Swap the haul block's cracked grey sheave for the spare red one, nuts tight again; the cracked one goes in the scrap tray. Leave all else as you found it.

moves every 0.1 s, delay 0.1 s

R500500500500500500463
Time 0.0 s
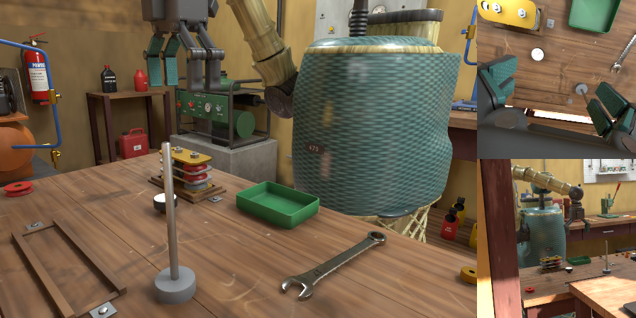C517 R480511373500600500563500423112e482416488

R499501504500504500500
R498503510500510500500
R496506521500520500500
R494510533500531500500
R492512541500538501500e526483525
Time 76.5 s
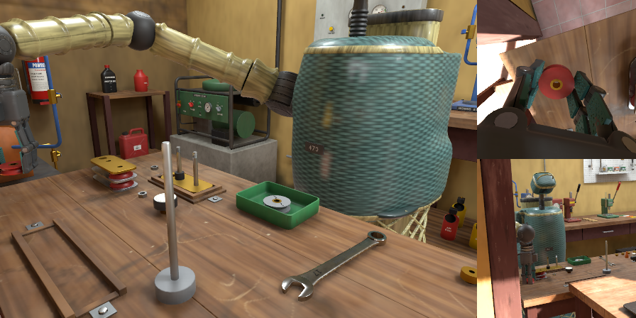C517 R384548405500600500597500523048e422478519

R540473500500492500500e507485511
R551490501500492500500e505490512
R555500501500491499500e504493511
R556500502500491499500e504493509
R556500502501491499500e504493506
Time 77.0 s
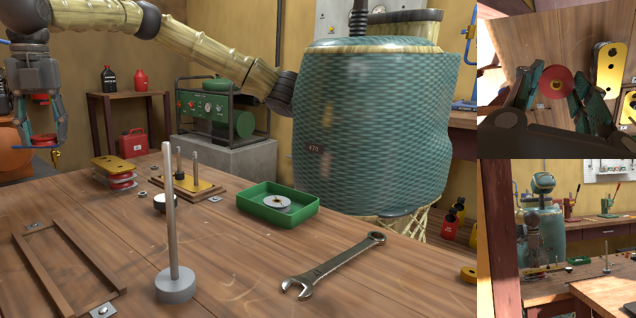C517 R409536405499600500591501541048e426469525

R556500501501491499500e504493503
R556501501500492499500e504493501
R557501501500492499500e504492500
R557500502500491499500e504492497
R556500501500491499500e504492494
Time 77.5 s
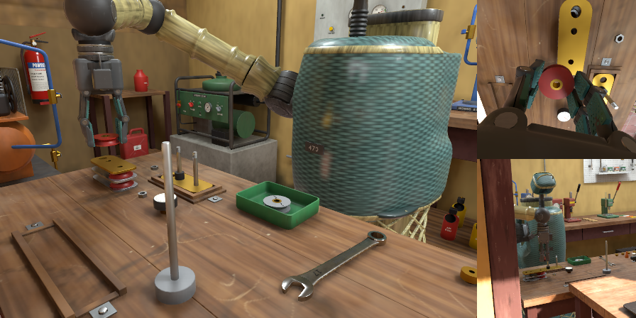C517 R440536407499600500583501555048e428465526

R556500501500491499500e505491492
R557500501500491499500e505490489
R556500501500492499500e506489486
R553501501500492499500e506490485
R539506501500494499500
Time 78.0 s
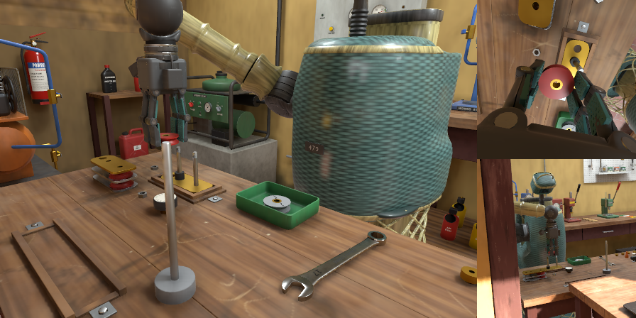C517 R470536408499600500573501568048e432459519

R522510500500496499500
R509509500
R502504500500499499500
hold
hold
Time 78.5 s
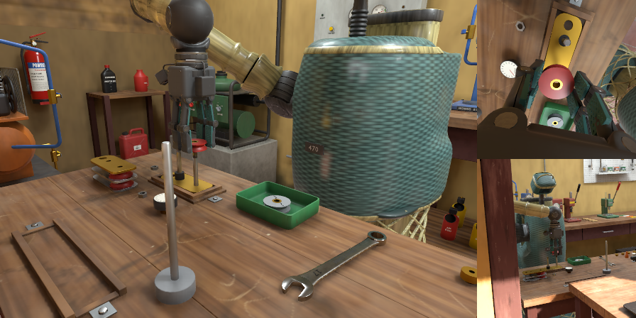C517 R478540408500600500569500572048e432458517

hold
hold
R501500500
hold
hold
R500500499
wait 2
